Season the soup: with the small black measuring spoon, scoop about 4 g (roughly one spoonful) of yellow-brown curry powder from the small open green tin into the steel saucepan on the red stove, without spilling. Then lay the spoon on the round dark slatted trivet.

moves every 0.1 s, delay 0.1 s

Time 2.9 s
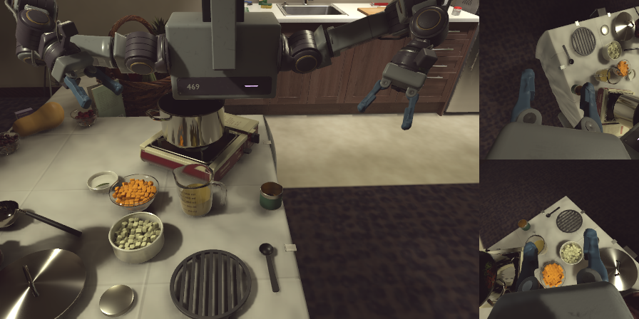C535 R440571405572559462459492409072e376565471 L575577396459581458417485554072e609545473

hold
B499501497
B498504489
B495508477
B493513464
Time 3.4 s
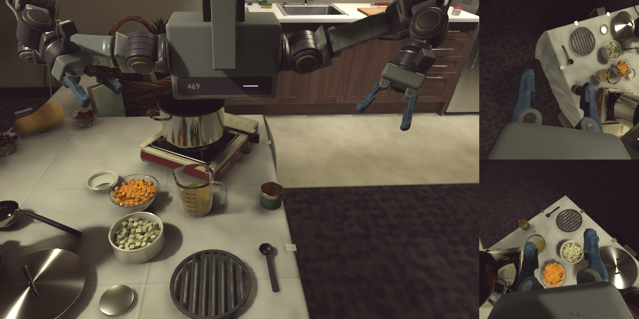C535 R439571408570559460456491410072e377565476 L574577394457581460419485556072e610545471

B491517454
B489521444
B488524436
B487526429
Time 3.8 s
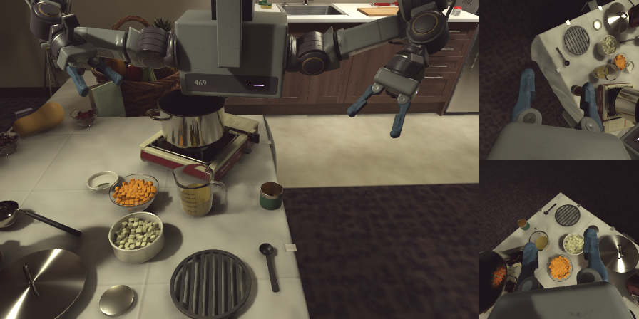C535 R435571423563559449443491418072e384565499 L565577388452581467428485568072e613545457

B486528424
B485529421
B485530419
B485530420
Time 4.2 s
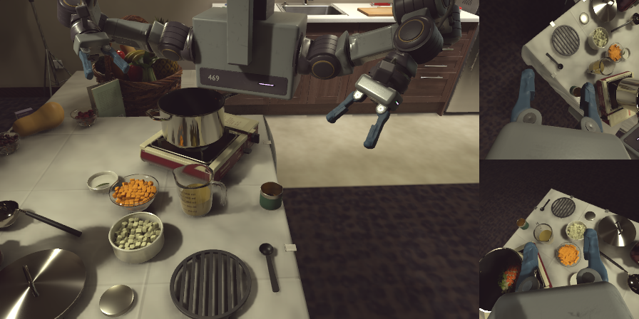C535 R432571444550559436426491434072e400565531 L551577381446581479446485583072e614545438

B486529422
B486527426
B487525431
B488523438
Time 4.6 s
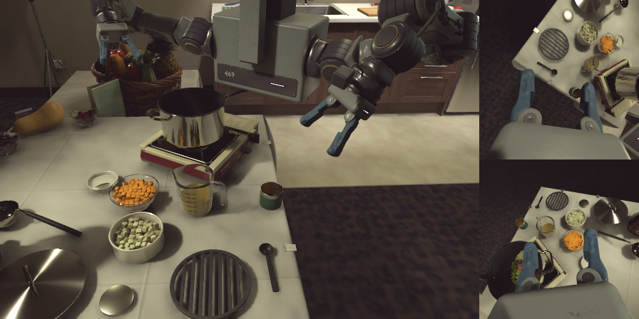C535 R434571465535559427413491451072e422565557 L537577377442581491465485592072e610545419

B490520447
B492515457
B494511468
B496507480
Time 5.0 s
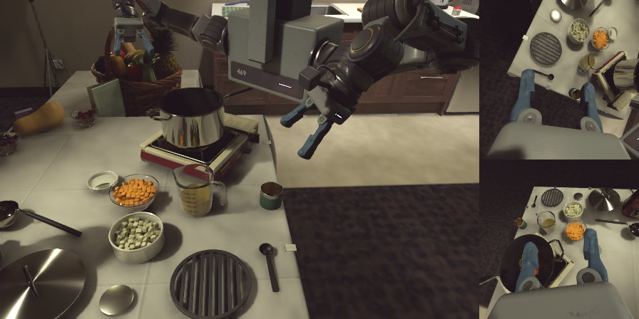C535 R438571478525559423407491463072e437565570 L528577377442581499477485596072e606545409

B498503491
B498500489
B495498474
B490498455
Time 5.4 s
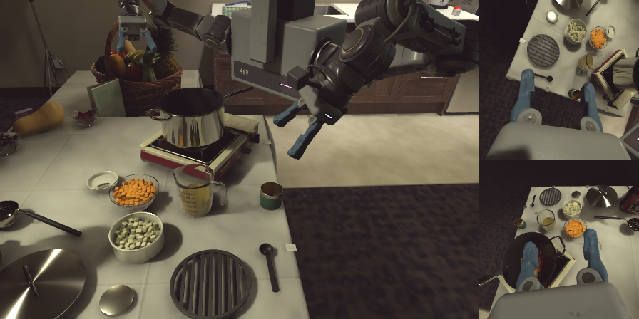C535 R438571483522559422406491467072e442565575 L523577378441581502482485597072e603545406

B487498442
B486498438
B488498441
B490498451
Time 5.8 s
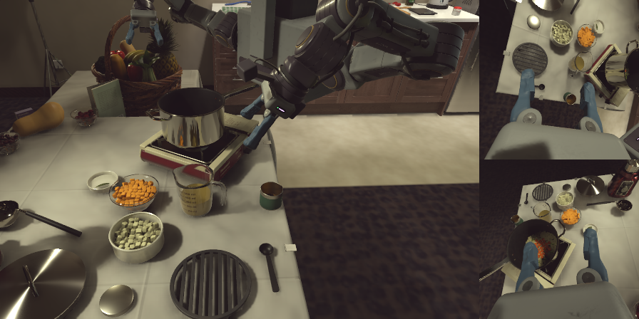C535 R439571505508559419402491484072e458565595 L505577387443581512499485599072e588545401

B493498467
hold
hold
hold
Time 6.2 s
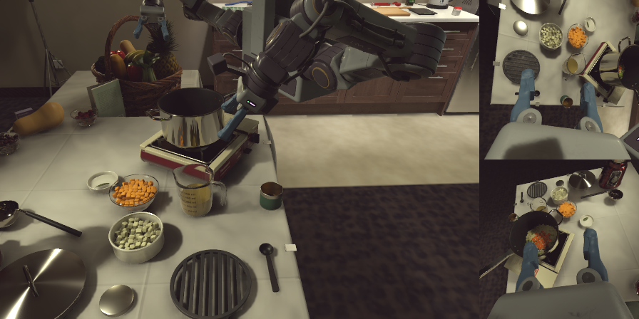C535 R440571513503559419401491490072e465565601 L499577391443581515505485599072e583545400

hold
hold
hold
L500500500500501500500
L501502500500504499500
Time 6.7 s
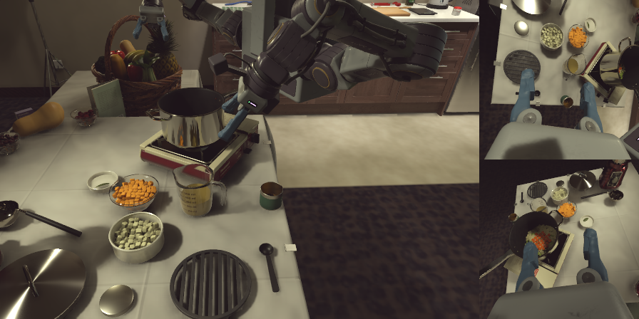C535 R440571512503559419401491490072e465565601 L499577391443581515504485599072e584545400

L502505499500508498500
L503507499499512497500
L503509499499515497500
L504510499498519496500
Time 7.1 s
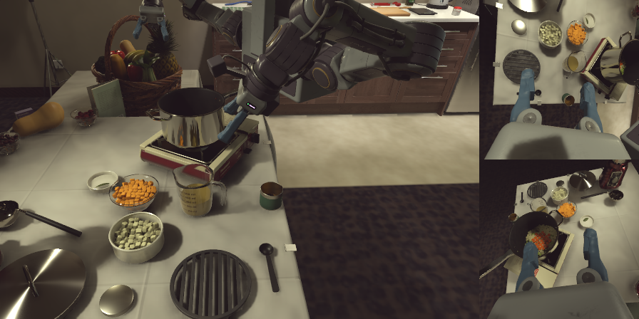C535 R440571512503559419401491490072e465565601 L500578391446582519513485598072e582544401

L505512498498522495496
L506514497498524495500
L506515497497525495495
L507515497497525495500
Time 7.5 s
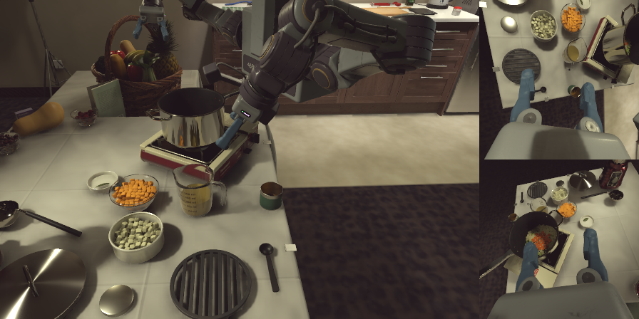C535 R440571512503559419401491490072e465565601 L501582390456585529534486593067e576540401

L507515497496526495500
L507515497496526495500
L507516496496526496497
L507516496496526496500
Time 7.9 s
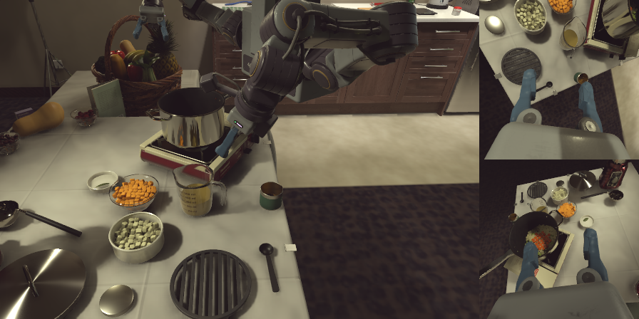C535 R440571512503559419401491490072e465565601 L504587389469588536558487581066e567536403

L507516496495526496500
L507516496495526496500
L508516495494526497500
L508516495494526497500
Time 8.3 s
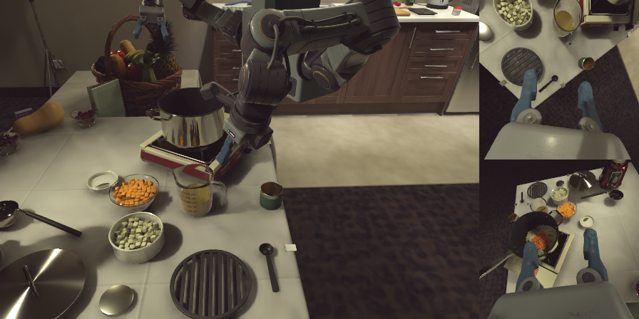C535 R440571512503559419401491490072e465565601 L506592388483591538577488563064e559533406

L508516495494526498497
L507516495494526498500
L507516494494526498495
L507516494494526498500
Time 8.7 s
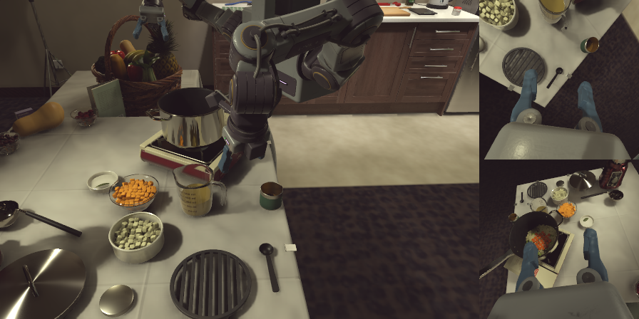C535 R440571512503559419401491490072e465565601 L508597386495594535591490539060e553532408

L507516494494525499500
L507516494494525500500
L507516494494526500500
L507516494494526500500
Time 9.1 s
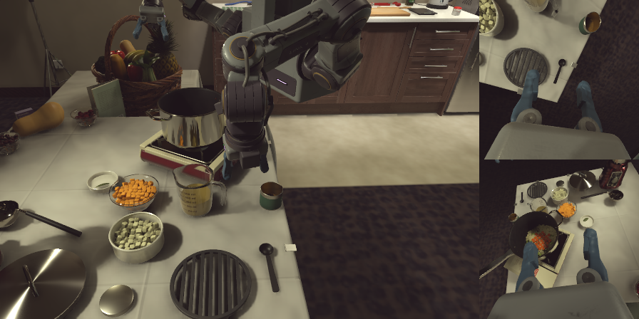C535 R440571512503559419401491490072e465565601 L510602384505596529599491514059e549531410

L507516494494526501497
L507516494494526501500
L507516494494526502496
L506516494494526502500
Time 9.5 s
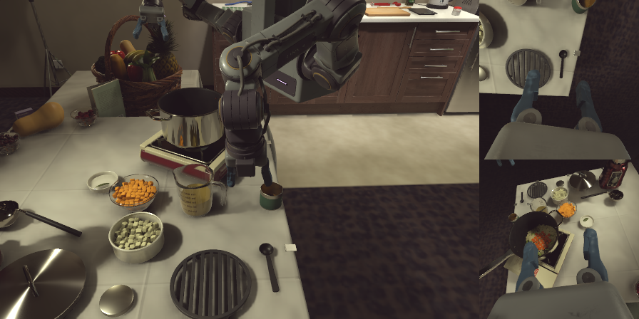C535 R440571512503559419401491490072e465565601 L512607383511597521599491487055e548530411

L506516494494526503500
L505516494494526503500
L506515494494526503497
L505515494495526504500
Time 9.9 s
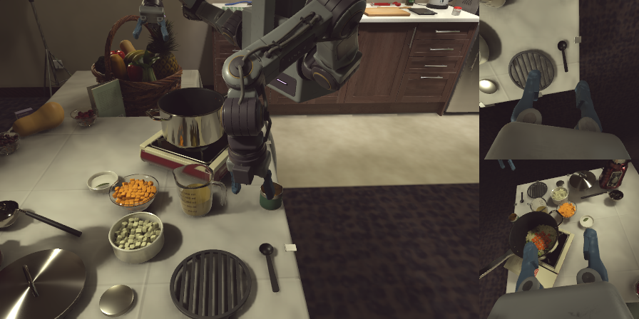C535 R440571512503559419401491490072e465565601 L514612381513598511591492460054e548530411

L505515494495526504500
L505516494496525505500
L505516495496525505500
L505515495496526505500
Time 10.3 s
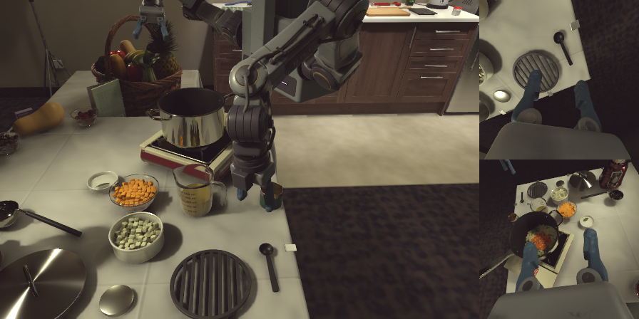C535 R440571512503559419401491490072e465565601 L516617379511599503577494437052e550530411

L505515495496526505496
L505515495497526505500e510502495
L505515495497526505495e511503494
L504515495497526506500
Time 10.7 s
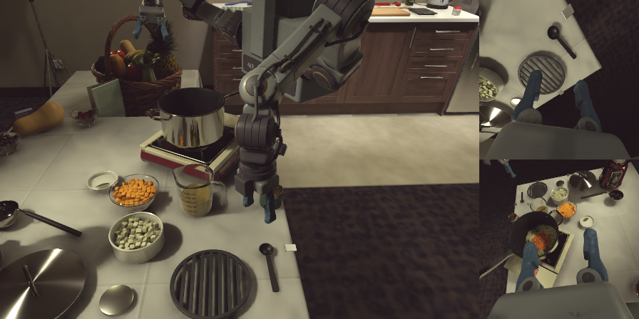C535 R440571512503559419401491490072e465565601 L517622377506600497557495418047e553530410

L504515495498526506500
L504514495498526506500
L504514496499526506500
L504514496499525506500
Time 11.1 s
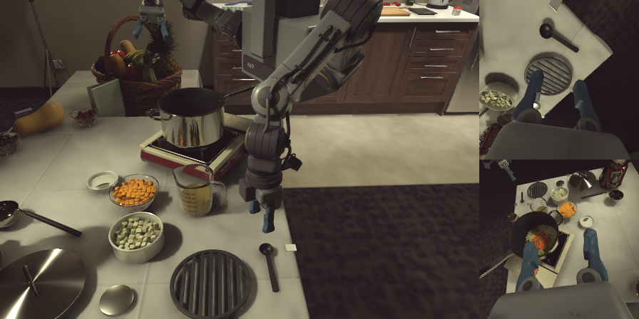C535 R440571512503559419401491490072e465565601 L518627376498600495533496406047e556531408

L504514496499525506496
L504514496500526506500
L504514496500526506495
L504514497501526506500
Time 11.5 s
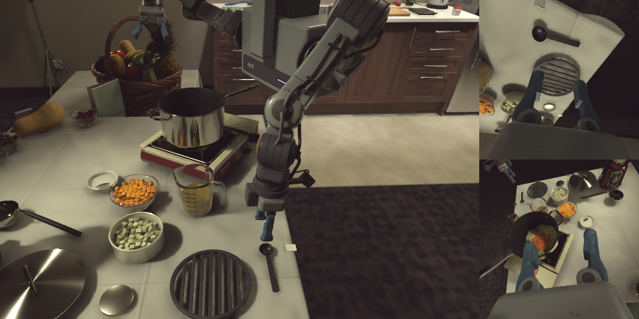C535 R440571512503559419401491490072e465565601 L520631374491599496506497400045e558533406

L504514497501526506500
L504513497501526506500
L503513497502526506500
L504513498502526506500
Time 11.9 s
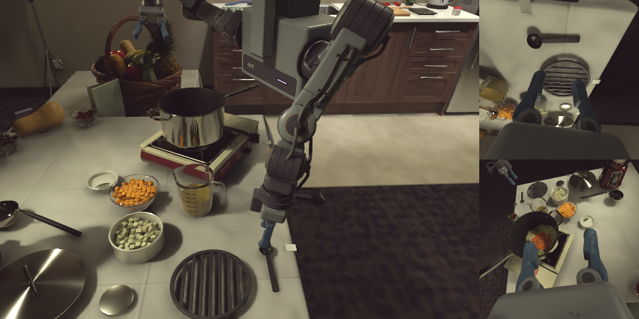C535 R440571512503559419401491490072e465565601 L521635373484599501478497402042e559536403

L503513498502525506496
L504512498503525505500
L503512498503526505495
L503512499504526505500
